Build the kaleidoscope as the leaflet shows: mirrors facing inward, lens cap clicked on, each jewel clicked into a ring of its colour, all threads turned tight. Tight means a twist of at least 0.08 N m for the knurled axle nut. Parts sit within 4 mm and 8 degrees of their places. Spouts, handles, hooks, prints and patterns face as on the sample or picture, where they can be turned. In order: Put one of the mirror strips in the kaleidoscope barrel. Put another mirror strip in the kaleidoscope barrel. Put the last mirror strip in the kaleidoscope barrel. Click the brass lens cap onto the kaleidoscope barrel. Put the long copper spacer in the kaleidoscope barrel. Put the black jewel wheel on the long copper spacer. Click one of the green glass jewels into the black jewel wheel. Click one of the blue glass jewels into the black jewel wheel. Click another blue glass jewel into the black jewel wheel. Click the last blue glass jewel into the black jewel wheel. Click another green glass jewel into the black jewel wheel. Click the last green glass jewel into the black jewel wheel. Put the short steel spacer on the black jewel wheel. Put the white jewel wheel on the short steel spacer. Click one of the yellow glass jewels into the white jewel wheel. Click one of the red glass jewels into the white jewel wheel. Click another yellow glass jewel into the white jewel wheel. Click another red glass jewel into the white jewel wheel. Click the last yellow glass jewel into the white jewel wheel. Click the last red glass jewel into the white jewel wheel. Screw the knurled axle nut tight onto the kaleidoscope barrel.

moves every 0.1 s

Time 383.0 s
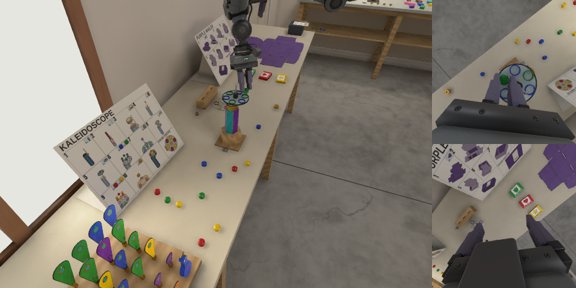C542 R539608600489598515584501555094e630583587 L523639479511594467405500468020e516525448

L499504501
L500502500
hold
hold
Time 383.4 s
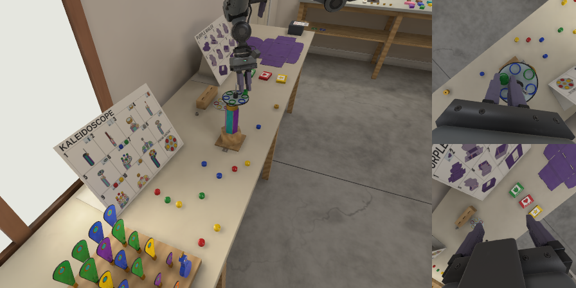C542 R539608600489598515584501555094e630583587 L523641479511594467405500468020e516526449

hold
L500504500
L500509501
L500510501
L500508500
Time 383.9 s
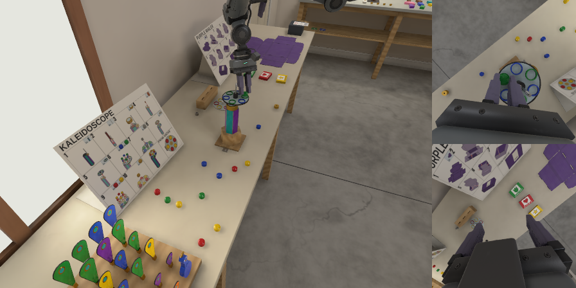C542 R539608600489598515584501555094e630583587 L523644480511594467405500468020e517528450

L500507500
L501507500
L502507500
L502508500
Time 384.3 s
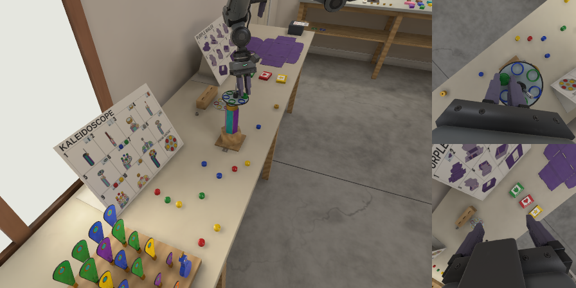C542 R539608600489598515584501555094e630583587 L523645480511594467405500468020e517529451

hold
hold
L501503500
L500500500501500500510
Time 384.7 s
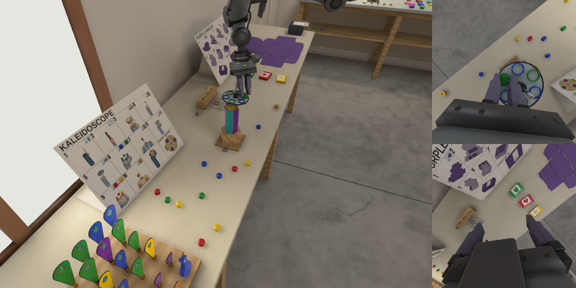C542 R539608600489598515584501555094e630583587 L523645480511594466405500468020e517529451

L500499500501500500509
hold
hold
L500498500
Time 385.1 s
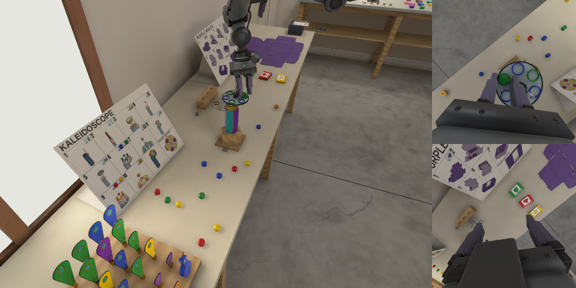C542 R539608600489598515584501555094e630583587 L523645480511594467405500468030e517529450

L502492501
L505485503502499501509
L516482509505495502500
L527484514507492503500
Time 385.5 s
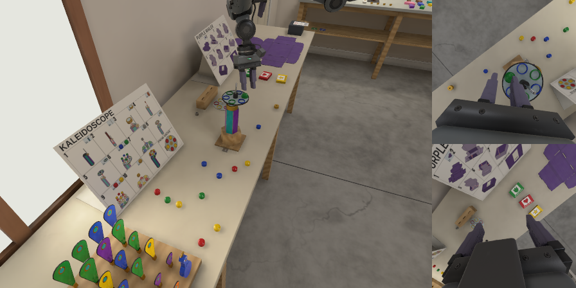C542 R539608600489598515584501555094e630583587 L526640482510595471406500465029e516526446

L529502517509490504500e503504486
L526523516511489505500e507516490
L522538513511489505500e510524491
L517545510510490505500e512528493
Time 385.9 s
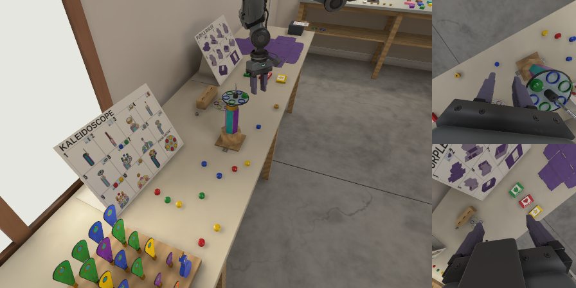C542 R539608600489598515584501555094e630583587 L538647488507599487413500451038e519532442

L513548509508491505500e514530497
L510549508507493505500e516531501
L508550506505495504500e516530506
L505550503504496503500e517529510
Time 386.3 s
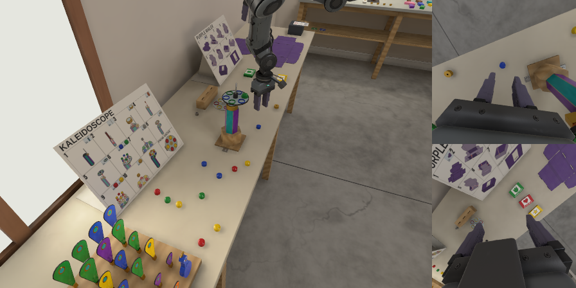C542 R539608600489598515584501555094e630583587 L543672492501600498420499440038e526546443

L502548502e517527513
L501543500e517525515
L500533500e514519513
L500522500e510512509
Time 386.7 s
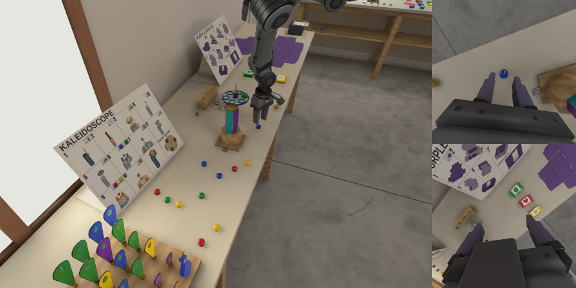C542 R539608600489598515584501555094e630583587 L544689492500600500420500440038e533557449

L499510500
hold
hold
hold
L500507500
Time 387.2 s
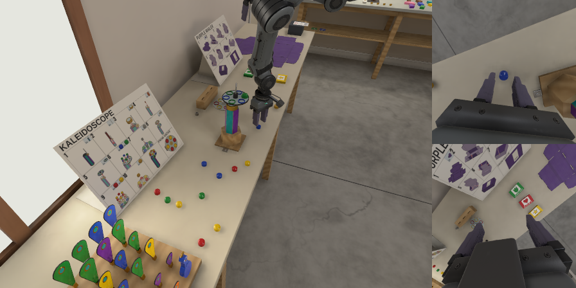C542 R539608600489598515584501555094e630583587 L544690492500600500420500440038e534558450

L499514501
L500515501
L500511501
hold
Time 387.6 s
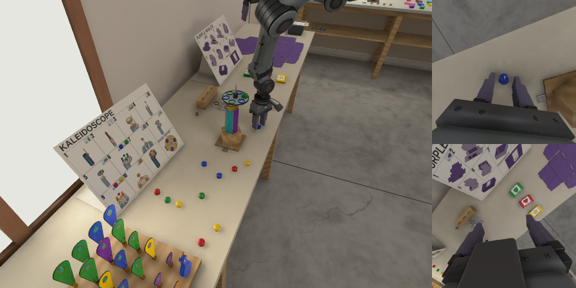C542 R539608600489598515584501555094e630583587 L543695493500600500420500440038e538562453

L500501500
L500500500500500500462
hold
hold
hold
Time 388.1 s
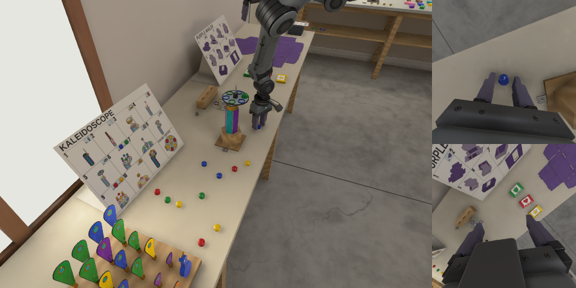C542 R539608600489598515584501555094e630583587 L543696493500600500420500440034e538562453

hold
hold
L500499500
L500492500500499500500
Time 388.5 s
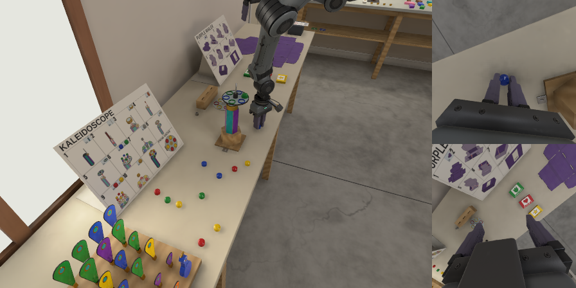C542 R539608600489598515584501555094e630583587 L543696493500600500420500440021e538562453

L499482500500498500500
L496470498500496500500e483481484
L494460498500493500500e480474480
L492453498500490500500e482473476
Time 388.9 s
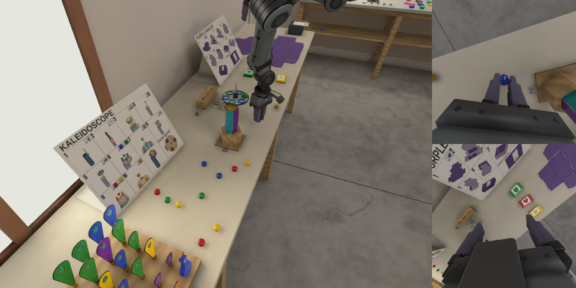C542 R539608600489598515584501555094e630583587 L542683492500600500424500434021e531554446

L492450499500489500500e485473474
L492449498500490500500e487474476
L493449499500490499500e488473478
L493450499500489499500e490474481
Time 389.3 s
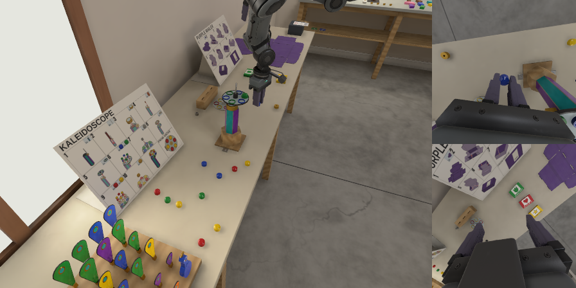C542 R539608600489598515584501555094e630583587 L539661491500600500436500423021e525542435

L491450498500489500500e492475482
L483455496499488500500e494477483
L473462494499488500500e495477485
L463477492500489500500e497481488
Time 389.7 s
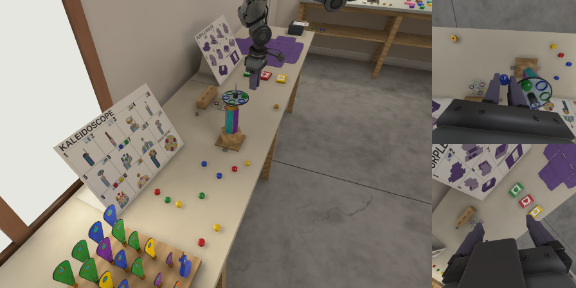C542 R539608600489598515584501555094e630583587 L531641490499600500450500413021e522531428

L459492491500490500500e499490492
L469502493500493499500e499496497
L482505496500496500500
L492505498
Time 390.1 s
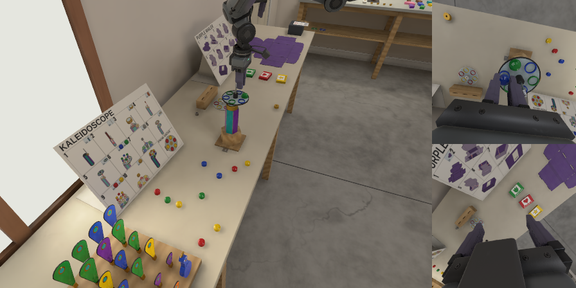C542 R539608600489598515584501555094e630583587 L518640487500600500460500408021e522529426

L497504500
L500503500
hold
hold
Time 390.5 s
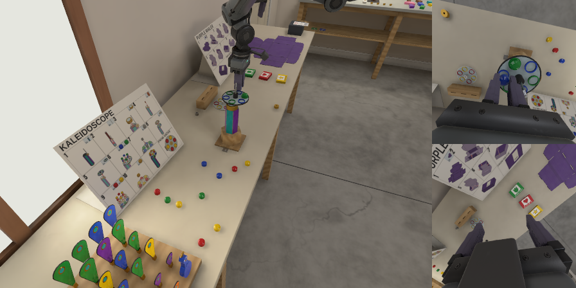C542 R539608600489598515584501555094e630583587 L517641487500600500460500408021e522529426

hold
L500505501
L501509501
L501510500
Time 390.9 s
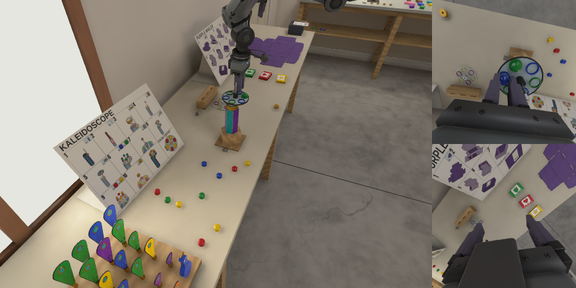C542 R539608600489598515584501555094e630583587 L518644487500600500460500408021e522530427

L500508500
L500507501
L501507500
L501507499
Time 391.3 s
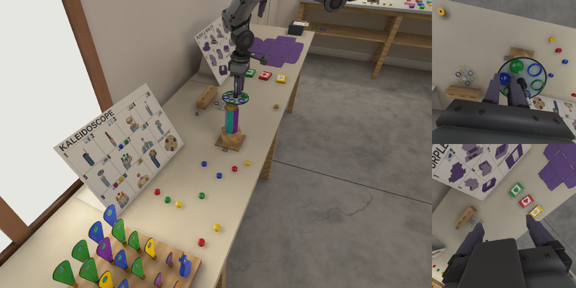C542 R539608600489598515584501555094e630583587 L517646487499600500460500408021e522532428

L502508499
L502508499
hold
hold
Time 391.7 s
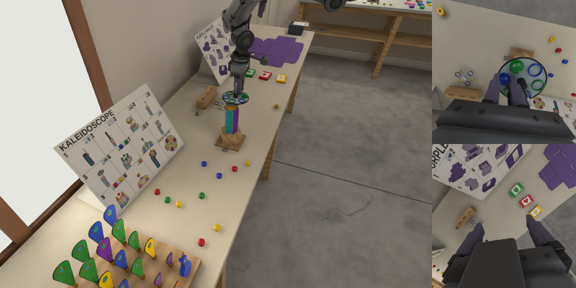C542 R539608600489598515584501555094e630583587 L517646488499600500460499408021e522532428

L501503498
L501499498500499499510
L501499498500499499509
hold
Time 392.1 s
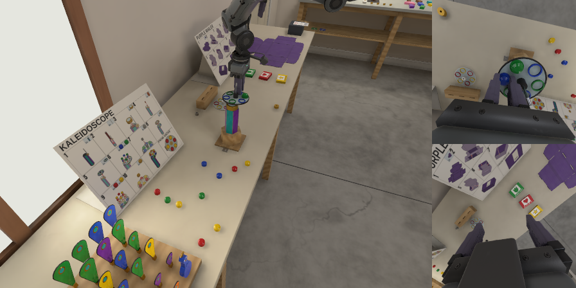C542 R539608600489598515584501555094e630583587 L517646487500600500461500408022e522532428

hold
hold
hold
L500498501
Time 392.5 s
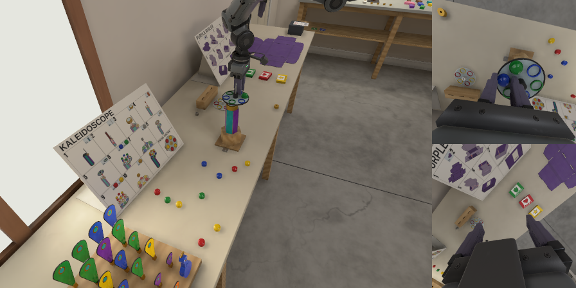C542 R539608600489598515584501555094e630583587 L518646487500600500461500408030e522532427

L500491501
L499481500
L499468499e497482491
L499457499500501500500e496476489
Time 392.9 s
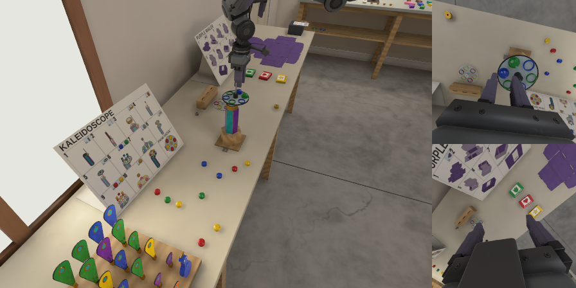C542 R539608600489598515584501555094e630583587 L518635487500600500461500408030e522528425

L497453496500502500500e498475486
L493455488500505500509e502476481
L484472474500510500500e507479475
L475490462500515500500e511485473
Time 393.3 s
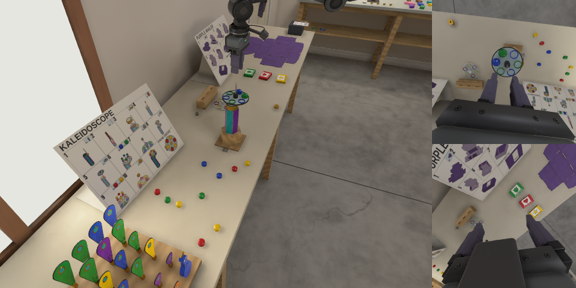C542 R539608600489598515584501555094e630582587 L514620481500600500453500412030e522517416

L471499456500518500500e514490472
L471501455500519500500e514491475
L471501455500518500500e514491477
L471501455500518500500e512493482
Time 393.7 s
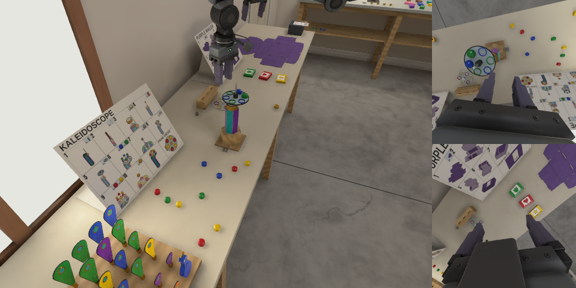C542 R539608600489598515584501555094e630582587 L499619459500600501428500430039e529513404

L472502455499518500500e510495486
L472502456499518500500e508495489
L473502458500518500500e506496492
L474501461500517500500e504498495
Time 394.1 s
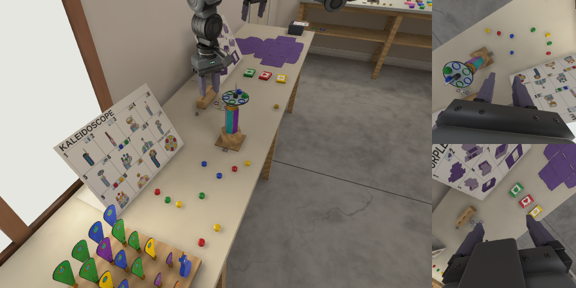C542 R539608600489598515584501555094e630583587 L487620440501600500412501452039e532510399

L480501470500513501500e502498497
L487501480500508501500
L494501490500504500500
hold
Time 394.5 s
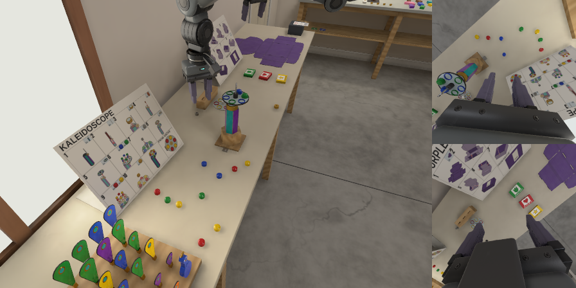C542 R539608600489598515584501555094e630583587 L482620433500600501407500462039e533510398

hold
hold
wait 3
L500500501
hold
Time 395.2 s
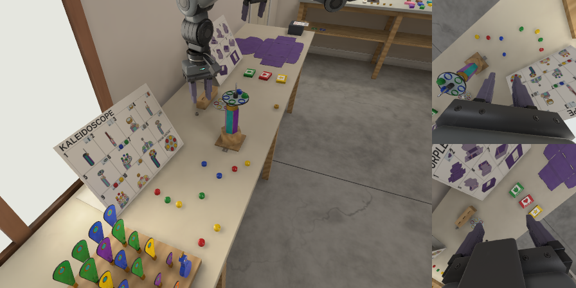C542 R539608600489598515584501555094e630583587 L482621433500600500408500462039e533510399

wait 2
R500501500 L500501500
R500504500e500504500 L500504500e500504500
R500508500e500509500 L500508500e500508500
R500513500e500513500 L500513500e500513500
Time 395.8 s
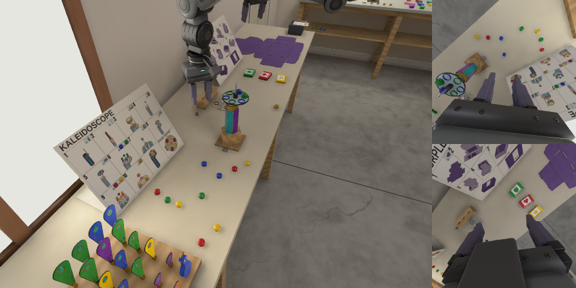C542 R539610600489598515584501555094e630584587 L482622433500600500408500462039e533512399

R500516500e500517500 L500516500e500517500
R500520500e500520500 L500520500e500520500
R500523500e501521500 L500523500e499522501
R500525500e502521499 L500525500e499522502
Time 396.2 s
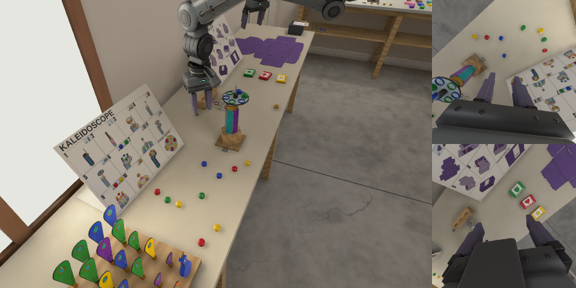C542 R539619600489598515584501555094e630593586 L482632433500600500408500462039e532520399

R500524500e501521499 L500524500e499522501
R500521500e500521500 L500521500e500521500
R500520500e500521501 L500519500e500520499
R500521500e501521500 L500521500e500521500
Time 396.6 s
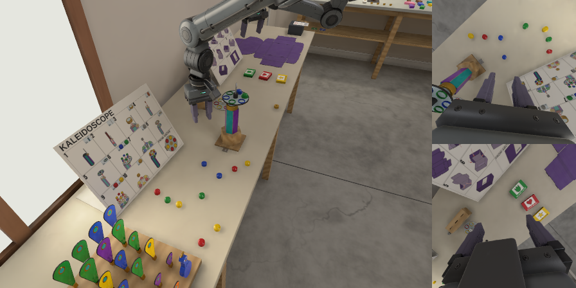C542 R539629600489598515584501555094e631602586 L482641433500600500408500462039e532530399

R500520500e500520500 L500521500e500521500
R500520500e500520500 L500521500e500520500
R500520500e500520500 L500519500e500520500
R500519500e500520500 L500518500e500519499
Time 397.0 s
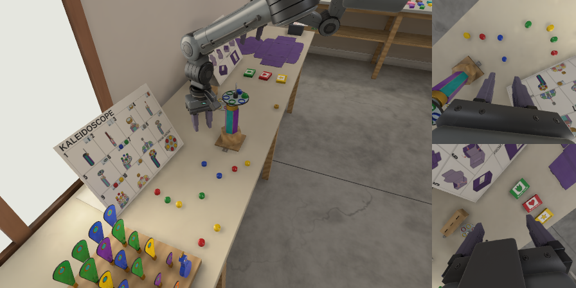C542 R539638600489598515584501555094e631611586 L482651433500600500408500462039e532539399

R500520500e500520500 L500520500e500520500
R500520500e500520500 L500520500e500520500
R500520500e500520500 L500521500e500520500
R500519500e500520500 L500520500e500520500
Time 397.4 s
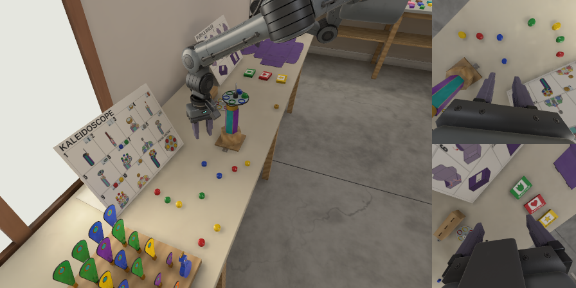C542 R539647600489598515584501555094e631620586 L482660433500600500408500462039e532548399

R500520500e500520500 L500520500e500521500
R500520500e500520500 L500519500e500520499
R500520500e500520500 L500520500e500520500
R500520500e500520500 L500520500e500520500
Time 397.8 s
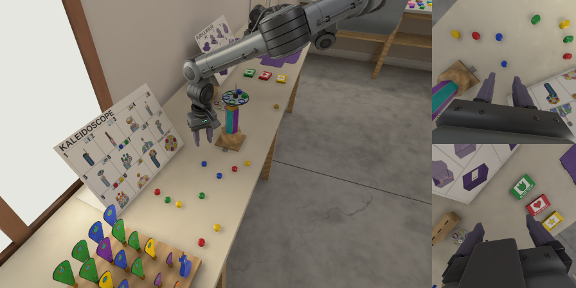C542 R539656600489598515584501555094e631629586 L482669433500600500408500462039e532557399

R500520500e500520500 L500519500e500520500
R500519500e500520500 L500519500e500519500
R500519500e500520500 L500519500e500520500
R500519500e500520500 L500519500e500520500
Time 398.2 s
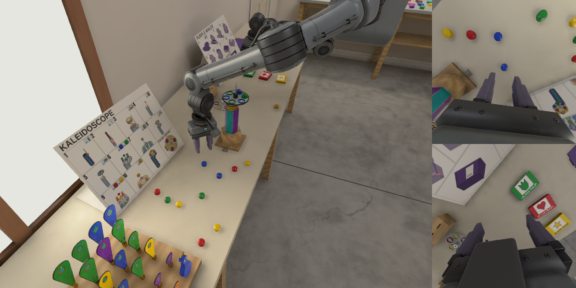C542 R539665600489598515584501555094e631638586 L482677433500600500408500462039e532566399

R500521500e500520500 L500521500e500520500
R500521500e500520500 L500521500e500520500
R500519500e500520501 L500519500e500520500
R500516500e499520501 L500516500e501518499
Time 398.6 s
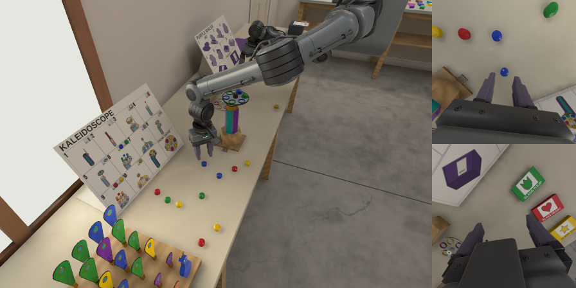C542 R539674600489598515584501555094e631647586 L482686433500600500408500462039e532575399

R500512500e499518501 L500512500e501516498
R500508500e499511501 L500508500e501510499
Re500504501 Le500504500
hold
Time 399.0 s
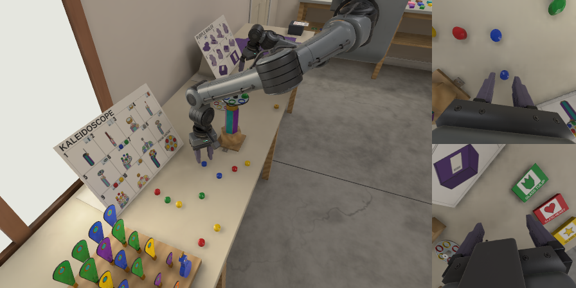C542 R539678600489598515584501555094e630652587 L482690433500600500408500462039e533579399

L500501500
hold
hold
L500508499
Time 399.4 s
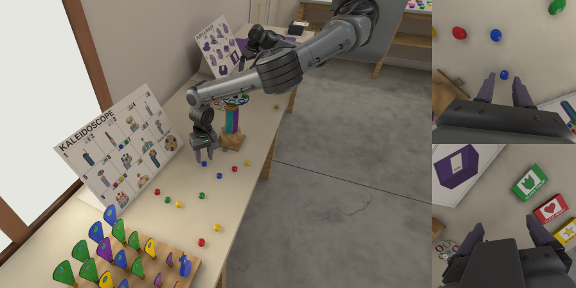C542 R539678600489598515584501555094e630652587 L482690433500600500408500462039e533579399

L499516499
L500516500
L500511500
L500506499
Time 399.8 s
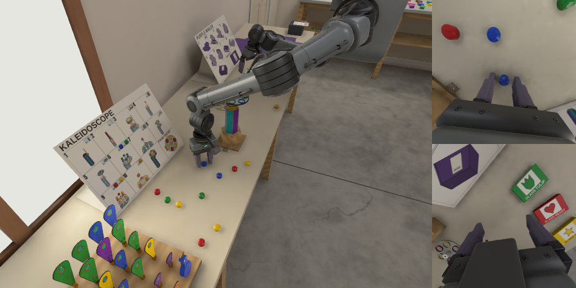C542 R539678600489598515584501555094e630652587 L482696433500600500408500462039e531582401

hold
hold
L500500500500500500462
L500500500
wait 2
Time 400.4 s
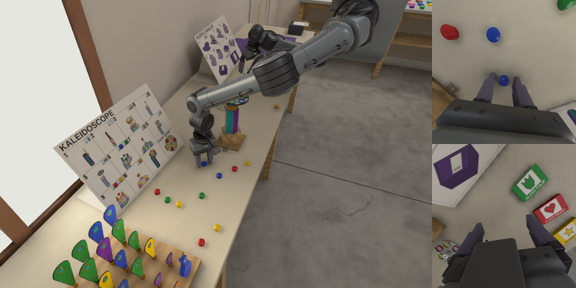C542 R539678600489598515584501555094e630652587 L482696433500600500408500462035e531582401

hold
hold
L500499500
L501492501
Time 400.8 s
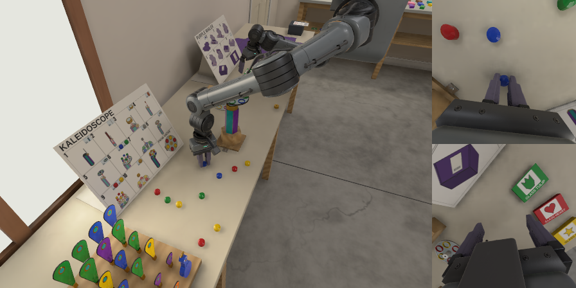C542 R539678600489598515584501555094e630652587 L482696433500600500408500462020e531582401

L502484504500501500500
L504474510500502500500
L508467517500503500500
L511462521499504500500
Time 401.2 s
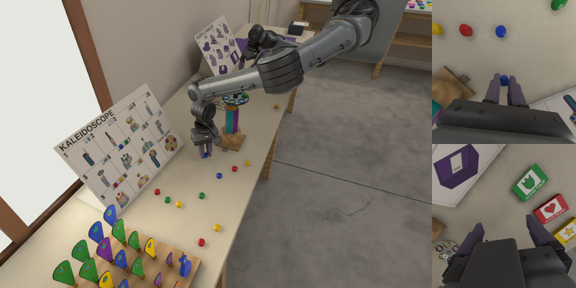C542 R539678600489598515584501555094e630652587 L484685437500600500406500465020e533578398

L512460523500505500500
L512459524500505500500
L512459524500505499500e498485501
L511459525500505499500
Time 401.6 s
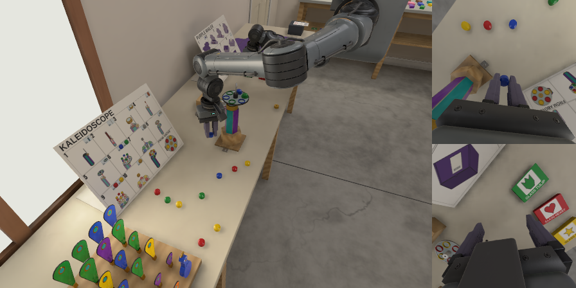C542 R539678600489598515584501555094e630652587 L489667447499600500404499472020e534572396

L511459525500505499500e496483505
L512459524500505499500e495476507
L513459524500505500500e495472509
L513462528500505500500e493467514
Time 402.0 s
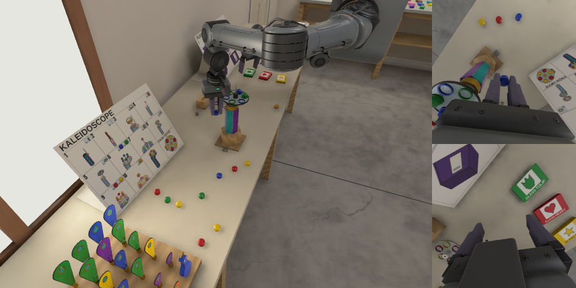C542 R539678600489598515584501555094e630652587 L495649458499600500402499479020e533563399

L515468531500505499500e492465518
L517480534500505499500e490472522
L518492535500504500500e488484523
L514501527500503500500
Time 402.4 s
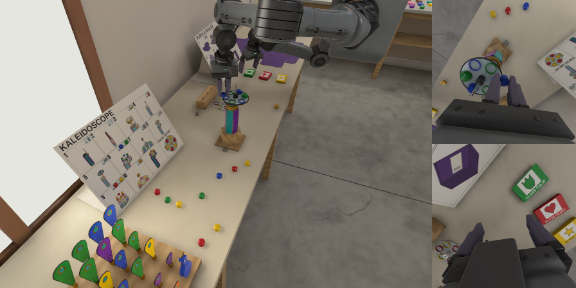C542 R539678600489598515584501555094e630652587 L501639471500600500401500486020e528551408

L508505517
L503506507
L501504502
L500502500
